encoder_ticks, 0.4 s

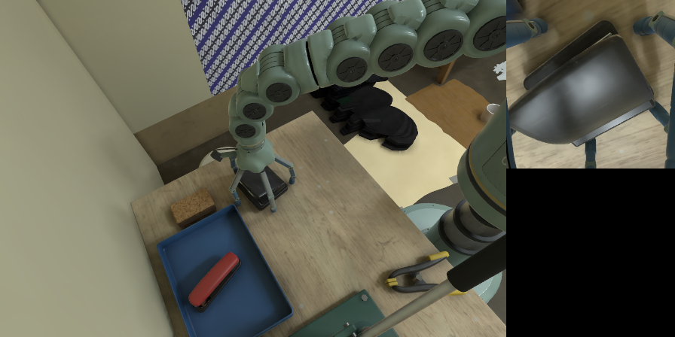R joints 45 34 -8 2 -3 24 140, 548 -342 12, 0 0 -100, -98 -19 0, 150, tips 0 -81 192, 77 -25 192, 48 65 192, -48 65 192, -77 -25 191. Torso joints 262. Camera 681 66 774, -15 -52 -84, -88 47 -13
2557,2430,1961,2068,2013,2324,3642,150,0,-81,192,77,-25,192,48,65,192,-48,65,192,-77,-25,191,262

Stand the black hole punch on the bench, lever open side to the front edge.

2557,2430,1960,2069,2013,2323,3643,133,0,-67,192,69,-22,192,43,58,192,-43,59,192,-68,-22,191,262
